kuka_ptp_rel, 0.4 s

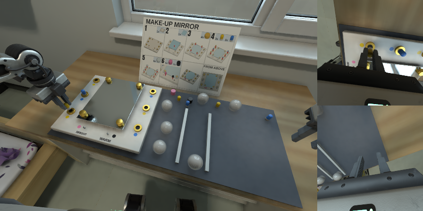R joints 98 94 -104 126 85 -85 55, 301 -384 155, 0 0 -100, -38 -92 0, 36. L joints 57 70 -68 95 -102 82 -83, 422 401 84, 0 0 -100, 96 -28 0, 14. Torso joints 403. Base. Head 5 52. Camera 115 6 509, 61 5 -79, 8 -100 0

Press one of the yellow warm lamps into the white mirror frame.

R: PTP_REL {A1 -0.02, A2 -0.17, A3 -0.02, A4 -0.08, A5 0.01, A6 0.00, A7 0.09}
L: PTP_REL {A1 -2.14, A2 -1.30, A3 -0.98, A4 -2.14, A5 -1.21, A6 -3.06, A7 -0.57}
L: GRIP(0.1)
